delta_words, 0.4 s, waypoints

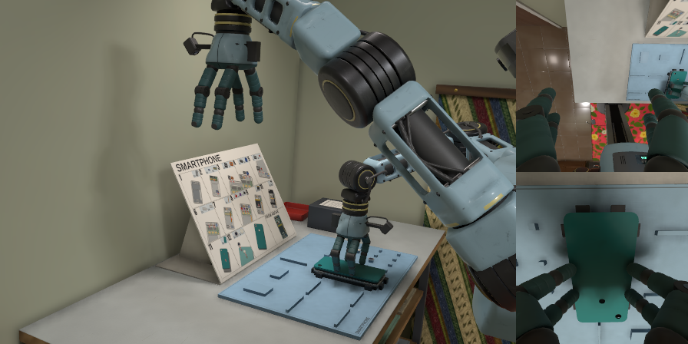R 242 460 1145, 0 100 0, -48 0 -88, 58, tips 19 -37 121, 19 37 122, -19 37 122, -19 -37 122. L -43 87 842, 0 100 0, 48 0 88, 112, tips 19 66 131, 19 -66 131, -19 -66 131, -19 66 131. Base. Camera 497, 1 21 98, 100 -5 0

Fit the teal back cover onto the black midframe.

R down 8 tipaway 0 close 15t500506498i500489498m500489498r500511498 L right 0 B500500500
